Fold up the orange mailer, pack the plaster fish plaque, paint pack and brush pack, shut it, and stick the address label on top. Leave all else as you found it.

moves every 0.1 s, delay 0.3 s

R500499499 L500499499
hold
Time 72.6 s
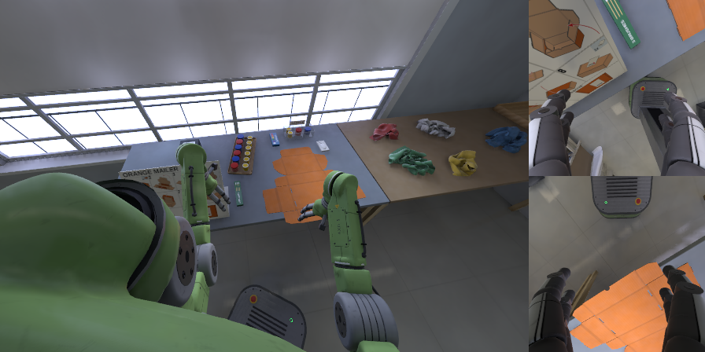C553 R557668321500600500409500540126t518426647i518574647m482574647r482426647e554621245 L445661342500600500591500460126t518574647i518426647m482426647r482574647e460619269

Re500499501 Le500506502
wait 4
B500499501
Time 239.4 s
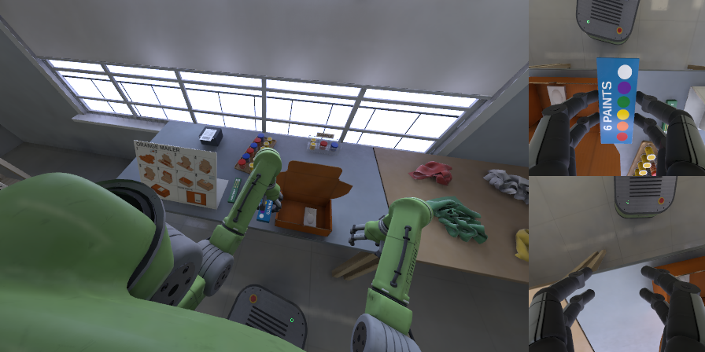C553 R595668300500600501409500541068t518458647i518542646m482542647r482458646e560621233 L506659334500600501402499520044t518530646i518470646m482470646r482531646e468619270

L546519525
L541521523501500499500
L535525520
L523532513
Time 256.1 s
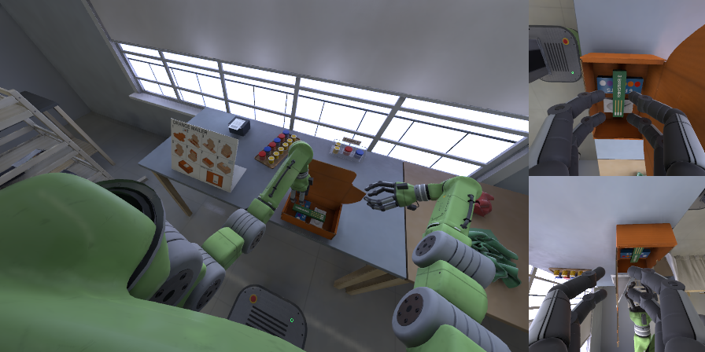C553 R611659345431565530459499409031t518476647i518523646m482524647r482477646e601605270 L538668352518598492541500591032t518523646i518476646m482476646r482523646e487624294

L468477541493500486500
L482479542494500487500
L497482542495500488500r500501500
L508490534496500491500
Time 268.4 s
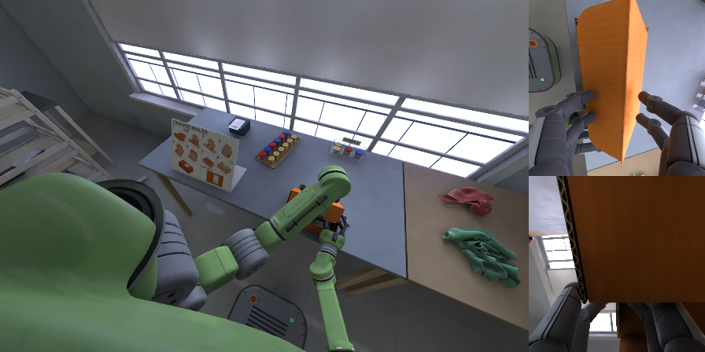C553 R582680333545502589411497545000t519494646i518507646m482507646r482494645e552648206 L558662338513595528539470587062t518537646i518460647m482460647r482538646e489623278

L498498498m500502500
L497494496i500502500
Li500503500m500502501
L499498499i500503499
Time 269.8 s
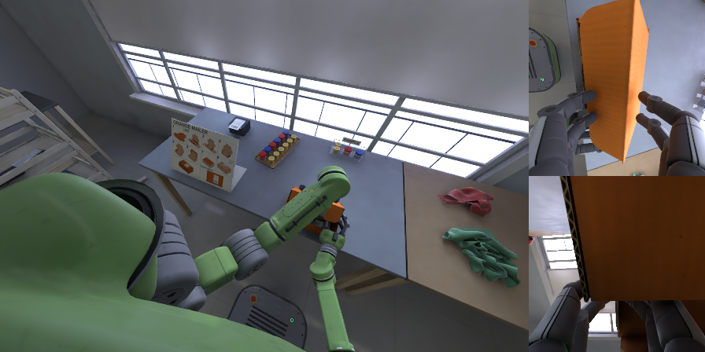C553 R582680333545502589411497545001t518492647i518509646m482509646r482492646e552648206 L558661338513595528539469587059t518537646i518462647m482462647r482538646e489623278

Rt500491500r500492501 Lm500502499
Rt500495500r500496500
R499499497t500499500i500502500m500502500r500499500 Li500501500
R495497487497500501500t500501500 Lm500501500
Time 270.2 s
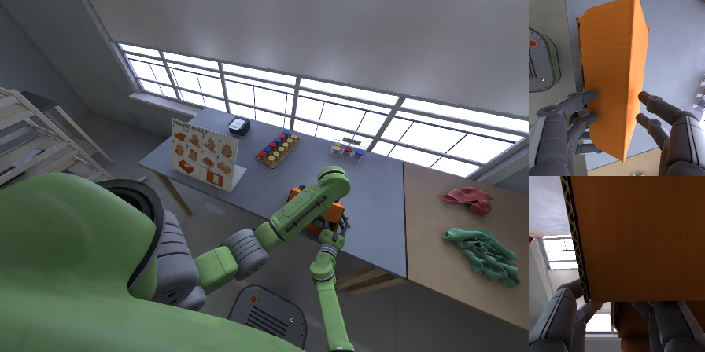C553 R582680333545502589411497545012t518485646i518513646m482513646r482486646e552648206 L558661338513595528539470587058t518537646i518463646m482462647r482538646e489623278

R491496475493500502500
R488495469491500503500t500501500
R488494468491500503500 Li500500501m500500501
R489494469492500503500
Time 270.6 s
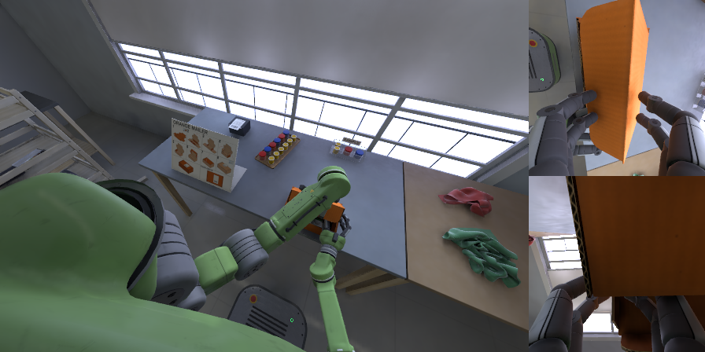C553 R581680331545504589411497545020t518481646i518517646m482517647r482482646e552647204 L558661338513595528539470587058t518537646i518463646m482463646r482538646e489623278

R493494472492501503500
R506492478492505503500 Lm500499500
R521489486492509504500
R537487494493512505500
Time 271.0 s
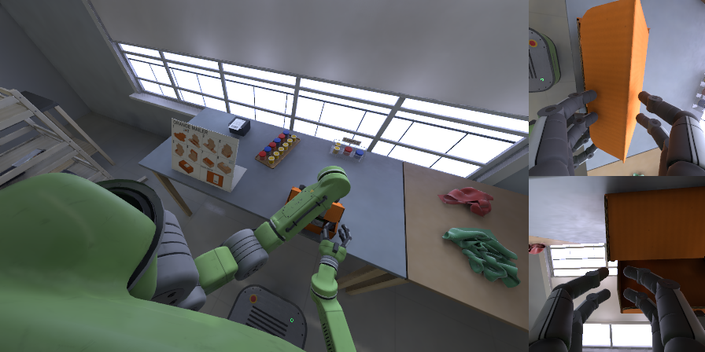C553 R577678318544518588411499545019t518482646i518518646m482518647r482482646e555642190 L558661338513595528539469587058t518537646i518463647m482463647r482538646e489623279

R547485499493515506500 Li500499500
R552484503492516505500
R550485507490514505500t500497500i500504500m500504500r500497500
R542487517486507505500
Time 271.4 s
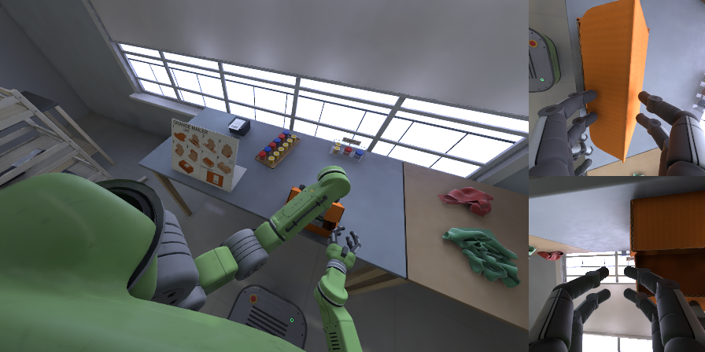C553 R585675311552530580416499555019t518482646i518518646m482518647r482482646e553639186 L558661338513595528539469587059t518537646i518463647m482463647r482538646e489623279

R532490529482499506500i500503500m500503500
R523493540478491507500
R516494547475486507500
R513494550475483508500
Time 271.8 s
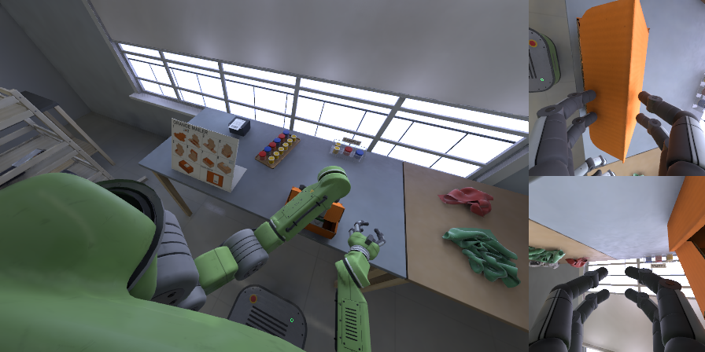C553 R605669314562545565427502568024t518480646i518520646m482520647r482480646e547640199 L558661338513595528539469587059t518537646i518462647m482462647r482538646e489623278

R511496549476481507500
R505501545480479505500
R497507540484476503500
R490514535490473501500
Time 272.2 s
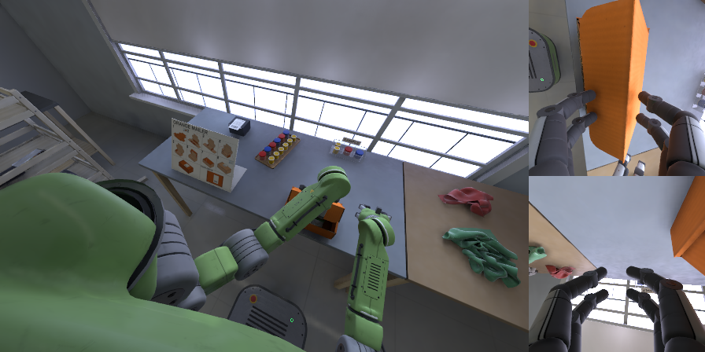C553 R613668332546570555416516552026t518479646i518521646m482521647r482479646e556638228 L558661338513595528539469587060t518537646i518462647m482462647r482538646e489623278

R485519531495470500500 Li500501500
R482523530498469499500
R482522530499469499500
R482523531498469499500
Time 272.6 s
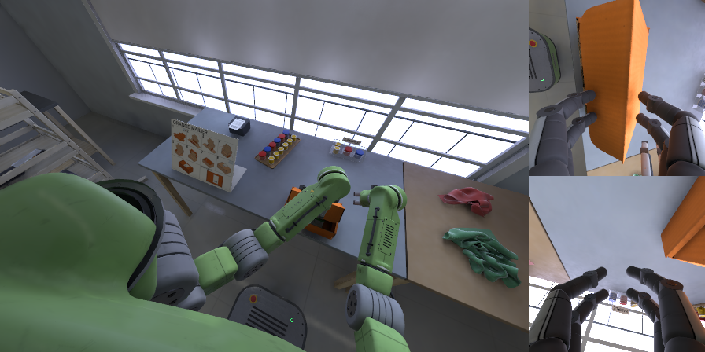C553 R612671350526584548403520516026t518479646i518521646m482521647r482479646e565631249 L558661338513595528539469587060t518537646i518462647m482462647r482538646e489623278

R482523531498469499500
R481523531498470500500
R479522529498473500500
R472519526499480499500
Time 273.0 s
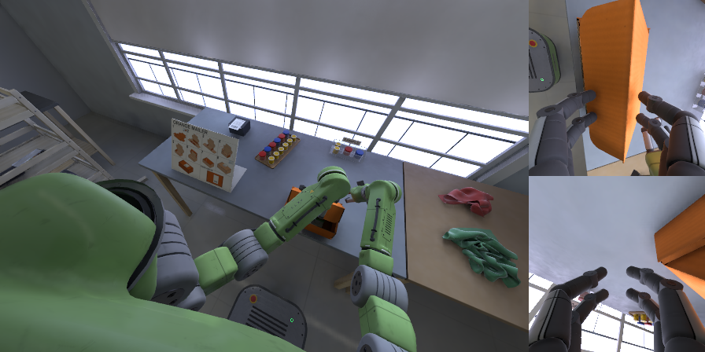C553 R605681363504586552407521472026t518479646i518521646m482521647r482479646e571628260 L558661338513595528539469587059t518537646i518462646m482462647r482538646e489623278

R466516521500487499500 L499501500
R462513515 L498505500m500501499
R464510510 L498511501
R472507501500500500500 L498514502m500501500
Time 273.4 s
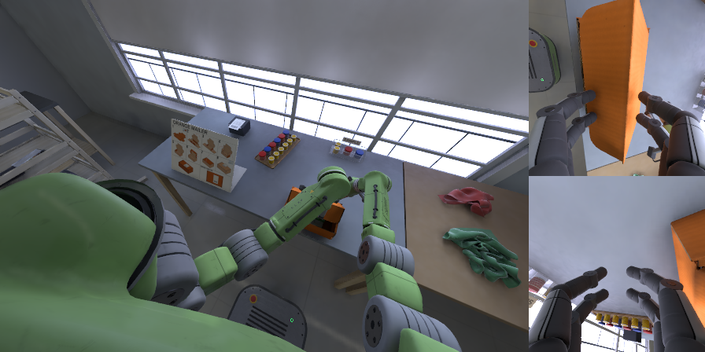C553 R595689375485587547424520438026t518479646i518521646m482521647r482479646e575619275 L557662338513595528539470587060t518537646i518462646m482462647r482538646e488623277

R482503494 L500514503
R491502493 L500514501i500501501
L500513500
L499513498
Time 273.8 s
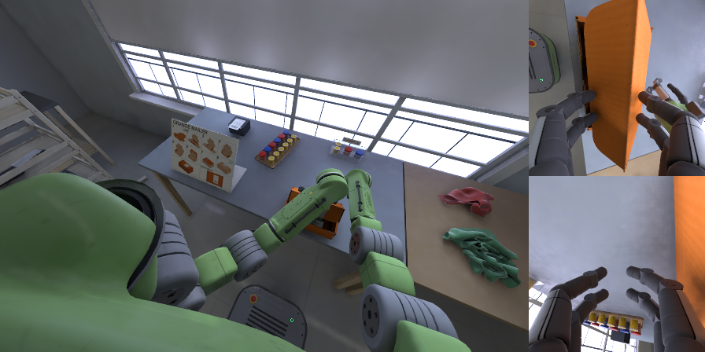C553 R582694380483587546428521434026t518479646i518521646m482521647r482479646e571618280 L557665338513595528539470587059t518537646i518462646m482463646r482538646e488624277

L498513497
R499499499 L498511497t500500501i500502500
L498509498r500499501
L499506498
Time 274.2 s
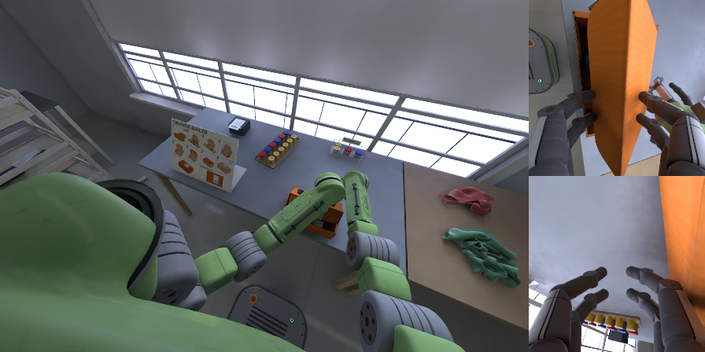C553 R579695378483587546428520434025t518479646i518521646m482521647r482479646e569620278 L557670338513595528539470587060t518538646i518462647m482462646r482538646e488626277

Lt500496500i500505499m500505500r500495500
Lt500492499i500510498m500510499r500489499
hold
Li500508499r500491499
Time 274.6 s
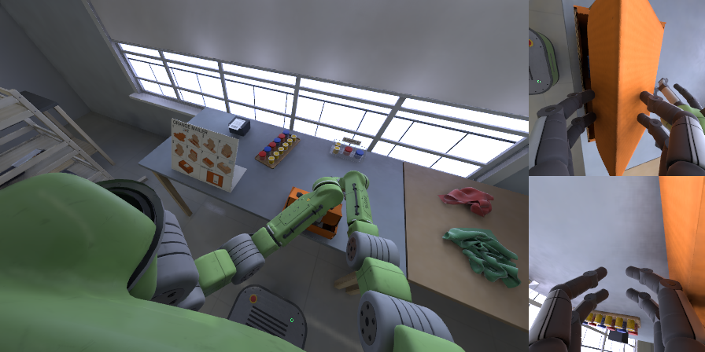C553 R579695378483587546428520434025t518479646i518521646m482521647r482479646e569620278 L557673338513595528539469587063t518539647i518461647m482461647r482539647e487627276

Ri500501500 Lt500495499i500504500m500505499r500493499
Lt500497499i500501500m500502499r500496499
Lt500499500i500499500m500501500r500497500
L500502498m500499500r500498500
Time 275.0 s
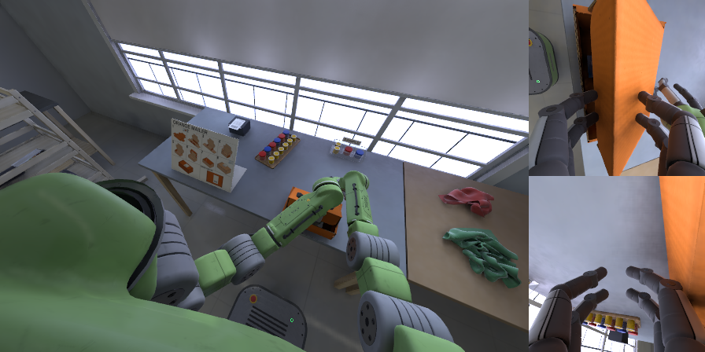C553 R579695378483587546428520434026t518479646i518521646m482521647r482479646e569620277 L557673338513595528539469587055t518537647i518466646m482466646r482536647e486627276

L502503498t500499500i500499500r500499500
L502506497t500499500r500499500
L501508496t500501500m500501500
L499509495i500501500m500501500r500499500
